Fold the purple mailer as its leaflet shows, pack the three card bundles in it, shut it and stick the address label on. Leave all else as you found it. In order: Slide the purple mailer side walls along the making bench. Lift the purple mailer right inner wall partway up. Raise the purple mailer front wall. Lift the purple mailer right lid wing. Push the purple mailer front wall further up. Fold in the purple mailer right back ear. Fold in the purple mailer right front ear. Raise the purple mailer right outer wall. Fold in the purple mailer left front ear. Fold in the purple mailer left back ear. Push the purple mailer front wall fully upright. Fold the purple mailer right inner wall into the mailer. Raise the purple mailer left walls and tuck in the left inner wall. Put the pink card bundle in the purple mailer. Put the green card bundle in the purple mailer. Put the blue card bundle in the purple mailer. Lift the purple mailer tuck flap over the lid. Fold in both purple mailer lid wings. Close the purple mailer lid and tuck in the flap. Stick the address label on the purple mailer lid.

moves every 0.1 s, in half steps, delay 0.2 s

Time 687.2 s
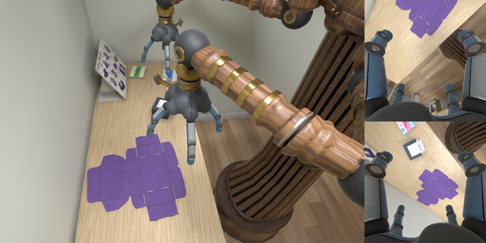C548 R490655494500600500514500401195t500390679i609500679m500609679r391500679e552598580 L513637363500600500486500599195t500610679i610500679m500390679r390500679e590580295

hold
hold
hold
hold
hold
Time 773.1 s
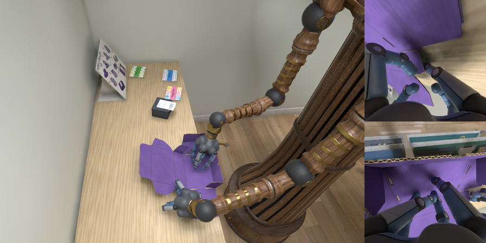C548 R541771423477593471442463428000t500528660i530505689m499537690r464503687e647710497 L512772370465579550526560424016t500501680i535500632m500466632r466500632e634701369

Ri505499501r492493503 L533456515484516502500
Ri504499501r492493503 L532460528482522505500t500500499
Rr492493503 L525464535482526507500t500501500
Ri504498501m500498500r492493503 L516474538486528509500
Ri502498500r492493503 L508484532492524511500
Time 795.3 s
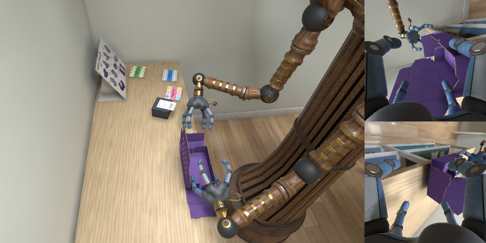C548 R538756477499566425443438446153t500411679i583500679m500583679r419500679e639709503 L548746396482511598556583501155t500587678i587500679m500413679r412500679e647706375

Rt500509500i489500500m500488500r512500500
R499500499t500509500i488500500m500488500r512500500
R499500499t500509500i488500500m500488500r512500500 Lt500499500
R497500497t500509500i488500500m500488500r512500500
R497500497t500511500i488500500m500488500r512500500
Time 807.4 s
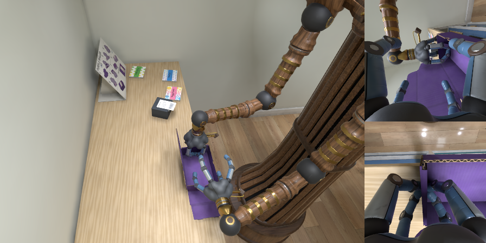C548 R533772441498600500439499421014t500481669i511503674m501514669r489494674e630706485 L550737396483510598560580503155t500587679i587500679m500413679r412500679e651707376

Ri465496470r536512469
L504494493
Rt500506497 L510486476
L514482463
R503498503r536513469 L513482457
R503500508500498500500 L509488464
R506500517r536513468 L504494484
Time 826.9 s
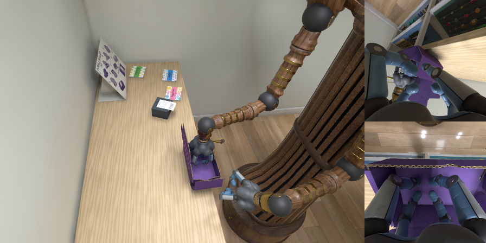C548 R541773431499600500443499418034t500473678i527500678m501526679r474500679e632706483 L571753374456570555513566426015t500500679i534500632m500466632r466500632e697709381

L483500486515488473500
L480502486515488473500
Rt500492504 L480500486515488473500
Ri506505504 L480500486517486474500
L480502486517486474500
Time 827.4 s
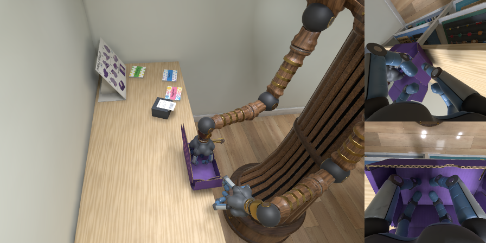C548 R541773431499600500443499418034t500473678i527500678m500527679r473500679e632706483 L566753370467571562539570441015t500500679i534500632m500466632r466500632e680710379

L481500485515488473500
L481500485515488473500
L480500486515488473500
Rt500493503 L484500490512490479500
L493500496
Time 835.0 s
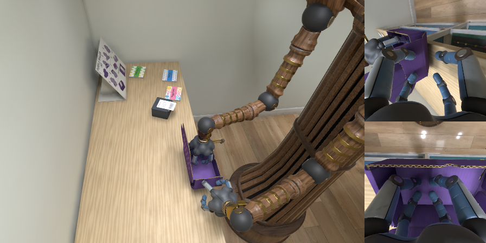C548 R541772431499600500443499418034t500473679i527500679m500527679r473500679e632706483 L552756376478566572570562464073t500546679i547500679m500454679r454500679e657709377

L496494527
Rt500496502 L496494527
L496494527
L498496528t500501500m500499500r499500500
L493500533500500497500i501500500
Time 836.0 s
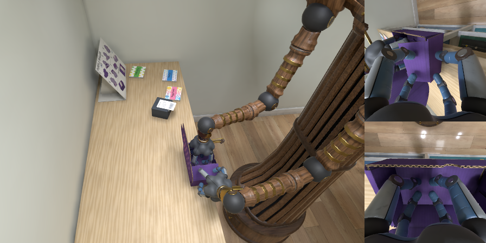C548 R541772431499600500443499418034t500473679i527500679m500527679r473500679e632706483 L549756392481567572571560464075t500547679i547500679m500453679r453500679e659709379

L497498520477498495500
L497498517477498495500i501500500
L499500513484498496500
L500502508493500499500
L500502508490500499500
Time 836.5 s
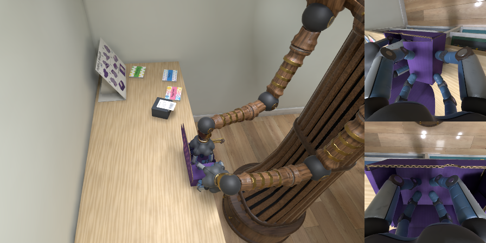C548 R541773431499600500443499418034t500474678i527500679m500527679r473500679e632706483 L547756397483579559575549455075t500547679i548500678m500453679r451501679e660709381

L500502508483498497500i499501501
L500502508482498496500r502499500
L499502507480500497500t500499500r503500500
L499504507479500496500r503500499
Ri511500505 L500504508479498496500i498500499m500501499
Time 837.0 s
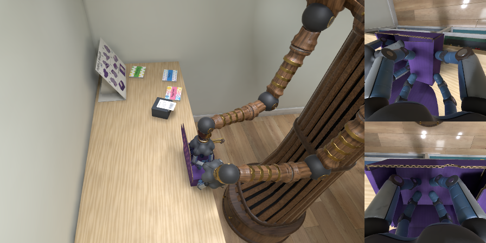C548 R541773431499600500443499418034t500474678i527500679m500527679r473500679e632706483 L547757398484587547577541451075t500547679i547500679m500453679r452500679e660709382

L499502507479498496500i499500500m500501500
L499504507479498496500
L499506507474498495500t500495498i493500498m500506498r506500498
L500510508472498495500t500494498i492500497m500508497r507500498
L497510509470498493500i491500497m500507498r508500498
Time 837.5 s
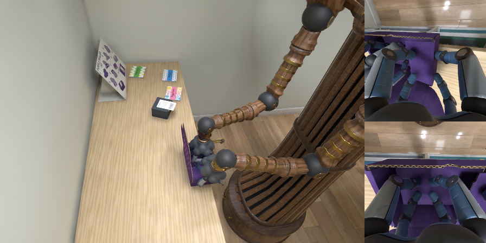C548 R541773431499600500443499418034t500474678i527500679m500527679r473500679e632706483 L547758398487595528579527445073t500546679i546500679m500454679r454500678e659709384

Rt500495503 L497510509470498493500t500495499m500505499r507499499
Ri511499505 L497514506473498493500t500495499i495501499m500505499r507499498
L499518504479498493500t500494499i495501500m500505499r508498498
L497520503480498495500t500494498i493501499m500506498r509498497
L497522503483500495500t500493498i491500498m500506498r509498497
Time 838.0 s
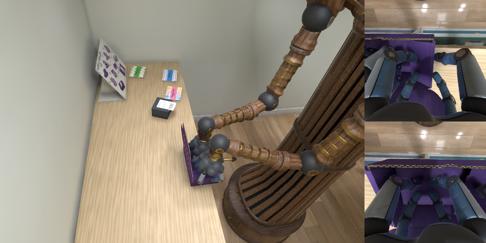C548 R541772431499600500443499418034t500474679i527500679m500527679r473500679e632706483 L547761399493600503581507442057t500540677i539500676m500464676r461501677e654708387

L499528499497500494500t500493498i491500498m500507498r509498498
L500532494510500496500t500495499i494500499m500504499r506498499
L501532493510500498500t500501500i501501500m500499500r500499500
L501528496t500503501i505501501m500496501r496500501
Rt500495502 L503522497
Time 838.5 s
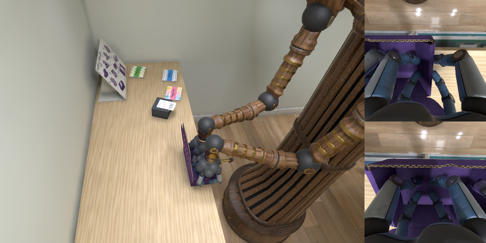C548 R541772431499600500443499418034t500474679i527500679m500527679r473500679e632706483 L546768397498600499582501442044t500534676i531500675m501471674r468502675e651707388

L503514497i503500501
Lr499500500
L501502499
Lt500502502i503500503m499491504r497498503
Lt500500502i501500503r499498503
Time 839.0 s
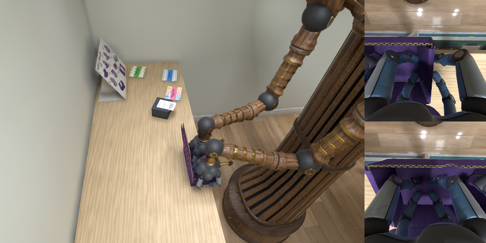C548 R541772431499600500443499418034t500474679i527500679m500527679r473500679e632706483 L547772397498600499581501442051t500537677i536500676m501467675r464502676e652708387

Lt500499502i505500502
Lt500496500i503501500r504500500
Lt500495500r505500500
Lt500495500
Lt500496500r504500500
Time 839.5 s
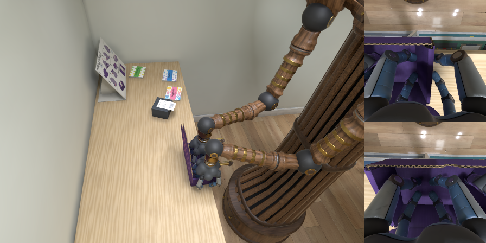C548 R541772431499600500443499418034t500474679i527500679m500527679r473500679e632706483 L547772397498600499582501442058t500536679i541499679m501458678r464500679e652708387

Lt500495500r505500500
Lt500495500
Lt500501500r505500500
Lt500494497i490501497m499510497r509500496
Lt500481490i472501488m499528488r526500486
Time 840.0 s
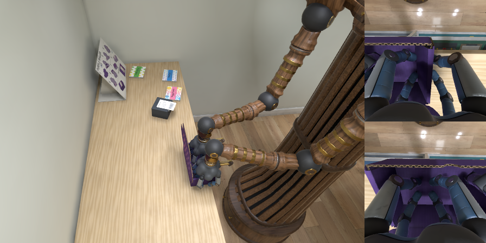C548 R541772431499600500443499418034t500473679i527500679m500527679r473500679e632706483 L547772396498600499582501442052t500530679i541499679m501458679r470500679e652708387

Lt500470482i457501476m499542477r539499473
Lt500470481i462502477m499537478r539498472
Li476506485m495524486r532494476
Lt500480487i483503490m498517490r523493485
Lt500480488
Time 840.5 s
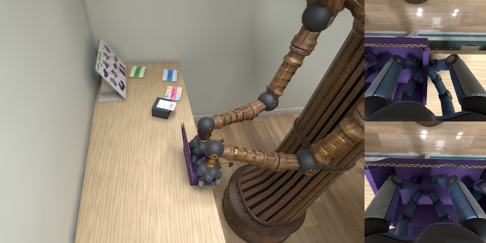C548 R541772431499600500443499418035t500472679i527499679m500527679r473500679e632706483 L547772395498600499582501442011t500516672i514497666m503485666r488505670e652708387

Rt500497501 Li482504489m497518489r522492486
Ri512501504 Li481504487m498519487
R507514501
R506494503t500498502 Li480504485m498520485r521491485
R507470501t500502500i499501500m500496498r504500498 L499498507
R504440501t500502499i496501498m501500500r501500500 L501498501500500500500t500482487i479505484m498521484r520491486
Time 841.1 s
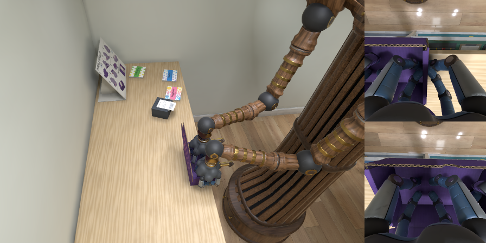C548 R541773431499600500443499418035t500472679i527499679m500527679r473500679e632706483 L547772395498600499582501442011t500516674i514497668m503486668r489504671e652708387

R503420503t500502499i493500498m500500501 L503500497
R503418511i497500499 Lt500484490i481506486m498519486r516490490
R505424524 L501500499t500490494i487506491m498514491r509489496
R509436545 L490500502t500492495i488507492m498512491r506488497
R511450558 L477500506t500491494i487508490m496507496r507489496
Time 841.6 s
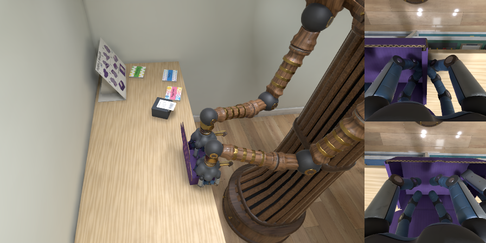C548 R542757432498600499443498418034t500473679i528500679m500527679r474500679e632706484 L547772396498600500581501442010t500515674i514496668m504485668r489504671e652708387

R508472541 L472500509m496509494
L472500509500502500500i486508490r506489497
L473500508t501492495i486508489m496511494
R501498499 L476500507i485508489r505489498
L487500504t501490494i483508487m497513492r507489496
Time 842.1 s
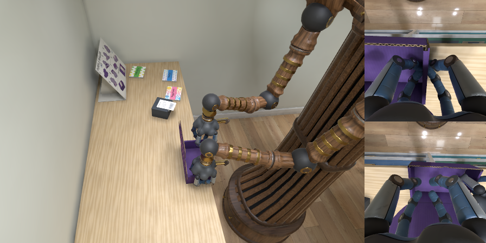C548 R544746442498600499443498418034t500473679i527500679m500527679r474500679e634707487 L541772397498600499581501441011t500515674i514496668m504484668r488502672e646706388

L497500503t501488492i479508483m497517488r511489493
Lt501491494i482508486m497513491r506488497
Lt501492495i483508486
Lt501493496i484508487m497512492r505489498
Lt501493496
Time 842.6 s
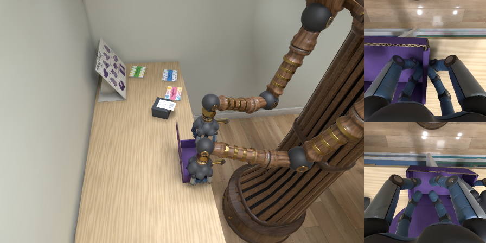C548 R543746442498600500443499418034t500473679i527500679m500527679r474500679e634707487 L537772398498600499581501441011t500515674i514496668m504485668r488502672e643705389

Lt501495497i487504490m498509494r504492498
Lt500498499i495502497m499503498r502497499
Lt500501500i501500500m500499500r500500499
Lt500501500i501500500m500499500r499500500
Lt500502500i502500500m500498500r498499500
Lt500502500i502500500m500498500r497499500
Lt500508501i507501503m499493503r491499502
Lt500514502i516503507m497485507r483498504
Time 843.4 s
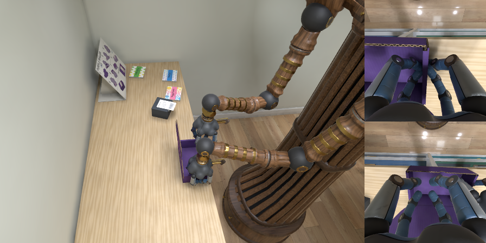C548 R543746442498600500443499418034t500473679i527500679m500527679r474500679e634707487 L537772398498600499581501441015t500517674i516495668m504482669r486503672e643705389

Lt500512503i517504508m497483508r485498505
Lt500507503i512503506m497488506r489498504
Lt500503502i505502504m498495504
Li500501502m499500502
Lm500502501
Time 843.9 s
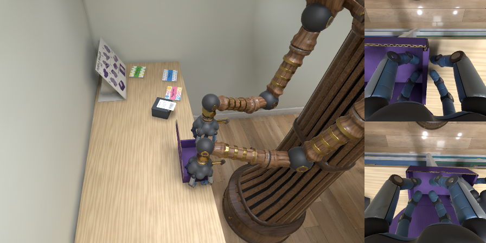C548 R543746442498600500443499418034t500473679i527500679m500527679r474500679e634707487 L537772398498600499581501441047t500532678i534499676m501465677r469501677e643705389

L500490500
L500480500r499500501
L503458500m500501500
L503438500i499500500m500502500
L501432499t500497499i496500499m500505498r505500498
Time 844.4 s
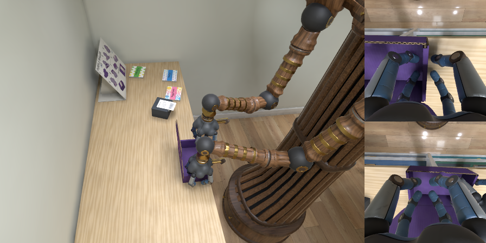C548 R543746442498600500443499418034t500473679i527500679m500527679r474500679e634707487 L537769398498600499581501441048t500533679i534500678m500466679r467500679e643705389

L501438493t500499500i499500500m500501500r501500500
L505452480
L507466470t500501501i501500501
L505482480
hold
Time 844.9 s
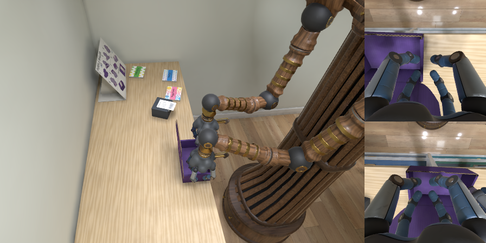C548 R543746442498600500443499418034t500473679i527500679m500527679r474500679e634707487 L538753395498600500581502441044t500532678i532500678m500468678r468500679e641705389

hold
hold
L499508501500502500500
L497516503500506500500
L497518503
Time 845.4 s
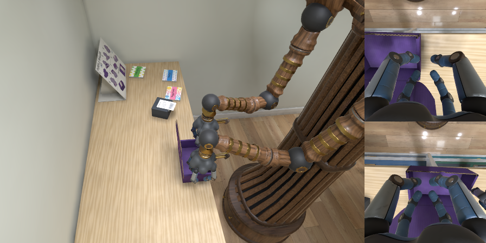C548 R543746442498600500443499418034t500473679i527500679m500527679r474500679e634707487 L538752394498600500581501441045t500532679i533500679m500468679r468500679e641705388

L500514503
L501512501
L503516500
L503520497
L503522497i502498502
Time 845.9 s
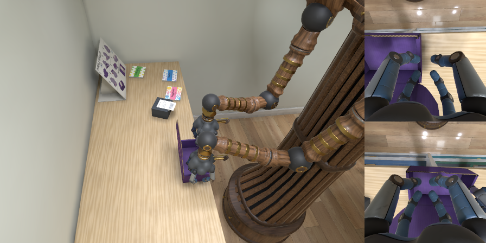C548 R544746442498600500443499418034t500473679i527500679m500527679r474500679e634707487 L537756394498600500579501439045t500532679i531501678m500468678r468500679e641704388

Lm501498502
Li503497503m502497502
L503512497i504496504
L504502496m502496503
L503490497i504495504m502496502
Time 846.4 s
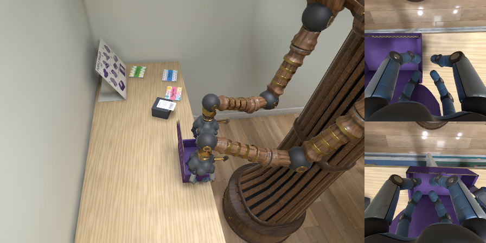C548 R544746442498600500443499418034t500473679i527500679m500527679r474500679e634707486 L537756394498600501579502439043t500532679i531502677m499469678r468500679e641704388

L503480500i504497503m501497501
L504482501i502499501m500500499
Li499502498m499501499
Li498502498
Lm499501500
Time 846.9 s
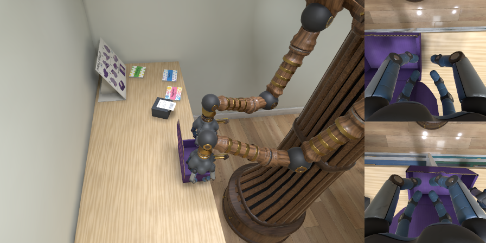C548 R543746442498600500443499418034t500473679i527500679m500527679r474500679e634707486 L537753394498600500579501439047t500532679i535498681m501466679r468500679e641705388

R499500507t500498500i502500500m500503500r497500501 L507496501499500501500t500502500i501501499m500499500r497500500
R492500543499500507500t500492500i508500500m500508500r491500501 L538478506497500511500t500508500i507501500m500493500r492500500
R487500579496500516500t500487500i513500500m500514500r486500500 L571460513498498523500t500513500i513500500m500487500r487500500
R485500596495500520500t500484500i517500500m500517500r483500500 L591452515495498528500t500516500i517500500m500483500r483500500
R483500598497502520500t500483500i518500500m500518500r482500500 L592452517495498528500t500517500i518500500m500482500r482500500
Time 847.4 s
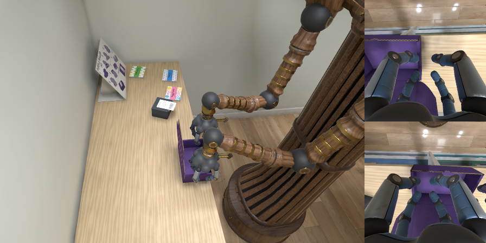C548 R542746448495600499443496418044t500468679i531500679m500531679r469500679e635707488 L542750395492600499579505439055t500538679i537500679m500463679r463500679e646706388

R482502596497502520500t500483500i519500500m500518500r481500500 L589454517496496527500t500517500i518500500m500482500r481500500
R479504597497502520500t500482500i519500500m500519500r481500500 L585456513496496527500t500518500i518500500m500482500r481500500
R479504594497502520500t500482500i519500500m500519500r481500500 L585456513495498528500t500518500i518500500m500482500r482500500
R482502588497500520500t500483500i518500500m500519500r482500500 L582458513495498526500t500517500i519500500m500481500r482500500e615488464
R491500555t500483500i518500500m500518500r482500500 L552472509499498516500t500517500i519500500m500481500r482500500
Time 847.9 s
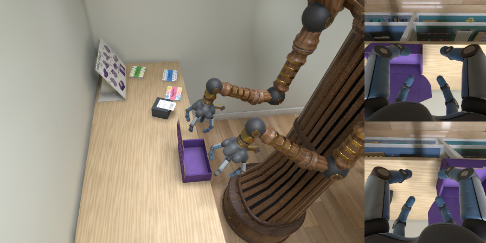C548 R535747478475597495444482419105t500437679i561500679m500561679r438500679e650710502 L568735399463593494576526441115t500568679i567500679m500433679r433500679e688710381

Rt500483500i518500500m500518500r482500500 L517490503500500506500t500517500i519500500m500481500r482500500
R499500499501502501500t500485500i516500500m500515500r485500500 Lt500512499r486500499
Rm500510499 L499502499m500493499
Rr495500499
Lt500501500r499500500
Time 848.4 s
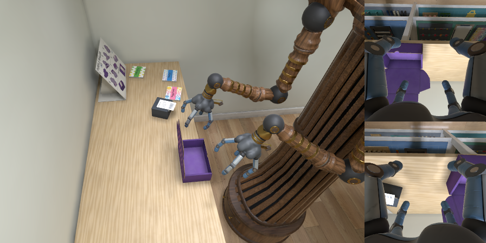C548 R533747485470595495445478419152t500414679i585500679m500585680r415500680e653710504 L574732400457590493574531441161t500590679i590500679m500410679r410500679e697709377

hold
R504498499 L506500500
R504500499 L506500500
R504500499
hold
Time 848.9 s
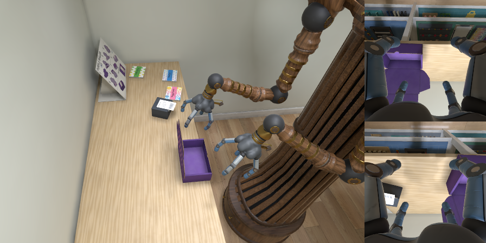C548 R534747484469595495445478419157t500412679i588500679m500588679r412500679e653710504 L575732400457590493574531441164t500592679i591500679m500409679r408500679e697708377

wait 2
B500498500
B502493500
B504486500
B506479500
B508471500
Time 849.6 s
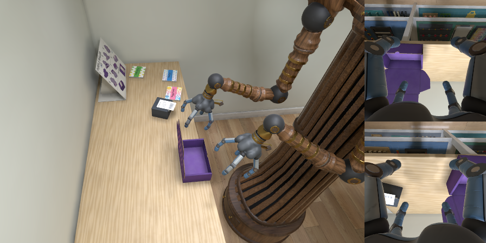C548 R534746485469595495445479419157t500411679i588500679m500588679r412500679e653710505 L574732401457590493574531441164t500592679i591500679m500409679r408500679e697708378

B511464500
B512458500
B513453500
B515448500
B516444500
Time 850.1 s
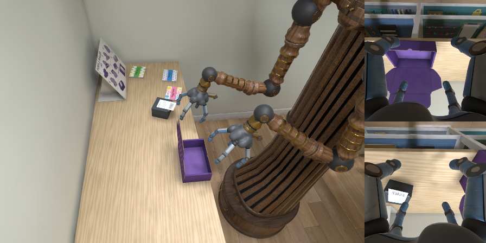C548 R526747501470595495445479419157t500411679i588500679m500588679r412500679e646710521 L567732417457590493574531441164t500592679i591500679m500409679r408500679e689708394

B517440500
B518438500
B518436499
B518435499
L503498500 B519434500
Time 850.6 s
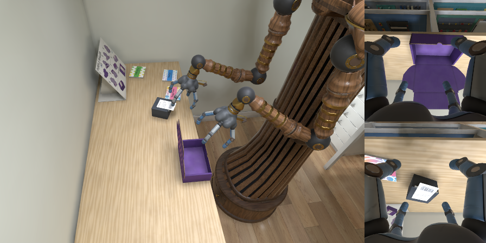C548 R512747531470595495445478419157t500411679i588500679m500588679r412500679e632710551 L553732447457590493574531441164t500592679i591500679m500409679r408500679e675708424

B519435500
B518437500
B517439500
B516442500
B515447500
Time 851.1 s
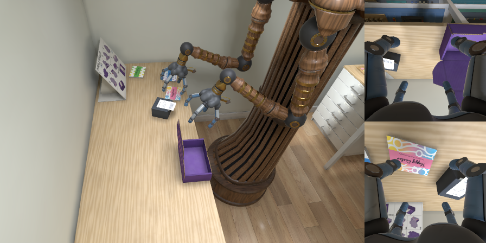C548 R496747566470595495445478419157t500411679i588500679m500588679r412500679e616710585 L536732481457590493574531441164t500592679i591500679m500409679r408500679e659708458

B514451500
B513456500
B511463500
B509469499
B507476500
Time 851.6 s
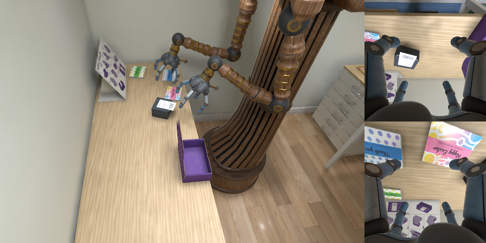C548 R484747593470595495445478419157t500411679i588500679m500588679r412500679e603710612 L524732509457590493574531441164t500592679i591500679m500409679r408500679e647708485

B505483500
B502490500
hold
hold
R503498497500500500500
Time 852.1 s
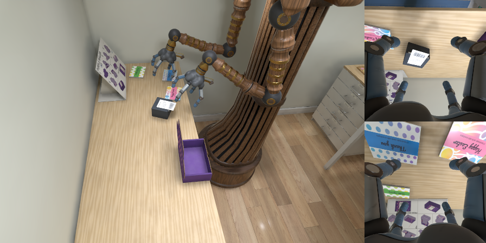C548 R478747605470595495445478419157t500411679i588500679m500588679r412500679e598710624 L519732520457590493574531441164t500592679i591500679m500409679r408500679e641708497

R500498500
hold
hold
hold
hold
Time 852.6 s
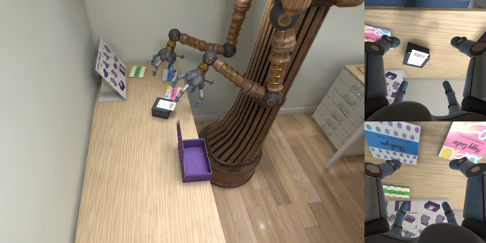C548 R478747604470595495445478419157t500411679i588500679m500588679r412500679e598710624 L519732520457590493574531441164t500592679i591500679m500409679r408500679e641708497

hold
R478500515499514496500 L493508527503492494500
R452504532497528492500 L483518555505484489500
R441506538496532490500 L477522567505482486500
R441506538497532489500 L480522567507484484500
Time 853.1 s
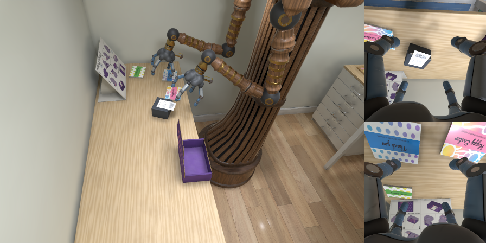C548 R475747607471596496439479424157t500411679i588500679m500588679r412500679e595710623 L518733524460591492578530445164t500592679i591500679m500409679r408500679e639709498

R445502536498532490500 L481522565508484486500
R447500538497532492500 L484520562508484486500
R447502535497532492500 L484520562508484486500
R447502538498532490500 L481520563507484487500
R445502536498532490500 L481522563507484487500
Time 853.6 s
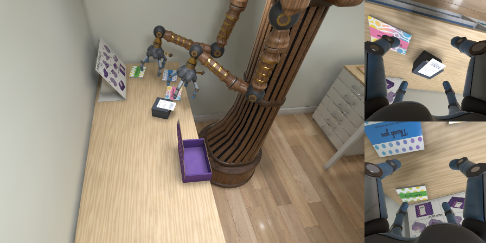C548 R459749617481598500417484447157t500411679i588500679m500588679r412500679e575707616 L512740542474596492589521460164t500592679i591500679m500409679r408500679e620711505

R445502536498532493500 L483522564508482486500
R445504536498532493500 L483522564508482486500
R445502536498532490500 L483520561508484486500
R447502535498532490500 L483522558508486486500
R447502535498530493500 L483524555508486489500
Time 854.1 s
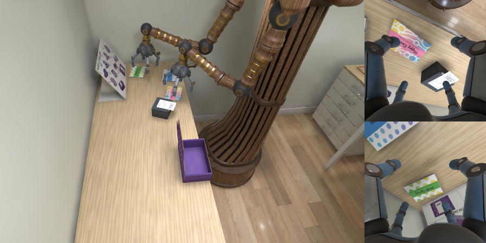C548 R444751628491600501403492476157t500411679i588500679m500588679r412500679e554699612 L507747560489599495597510477164t500592679i591500679m500409679r408500679e602709512

R450506532498528493500 L487528548507486490500
R455512529498526493500 L489532540507490493500
R473532519500518497500 L495540523506494494500
R490546507500508500500 L499542510
R503532500 L503528500
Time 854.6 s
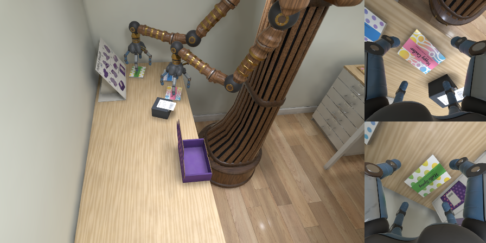C548 R429754638501600500400501503157t500411679i588500679m500588679r412500679e533686613 L503755574500600499599500490164t500592679i591500679m500409679r408500679e590705518

R504508499
L503498497
hold
hold
R501498499
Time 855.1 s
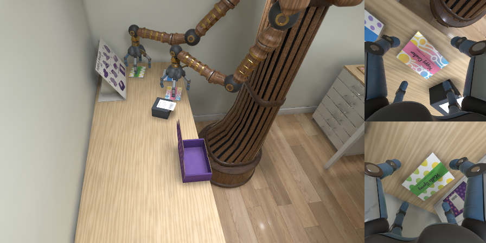C548 R429760638500600500400500505157t500411679i588500679m500588679r412500679e531685614 L503760575500600500600500490164t500592679i591500679m500409679r408500679e590705519

hold
R500496497 L499498499
hold
L500498497
hold
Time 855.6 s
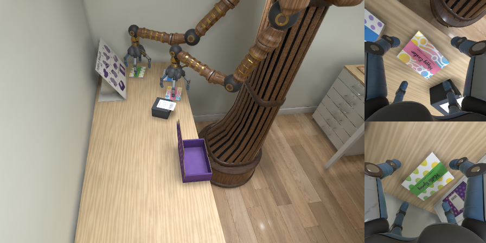C548 R429761638500600500400500505157t500411679i588500679m500588679r412500679e531685614 L503760575500600500600500490164t500592679i591500679m500409679r408500679e590705519

hold
R503514497 L506516497
R501532496 L507534496
R503534497501500501500 L504536496
R503528497 L501530499
R503528497 L503528497
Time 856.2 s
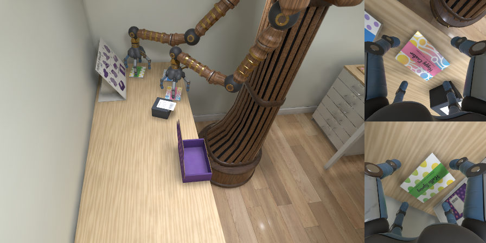C548 R428764638501600500400501505157t500411679i588500679m500588679r412500679e530685615 L503764575500600500600500490164t500592679i591500679m500409679r408500679e590705518

R503524497 L503526497
R504518499 L503520497
R503514500 L503514500
R501506499
L501502499
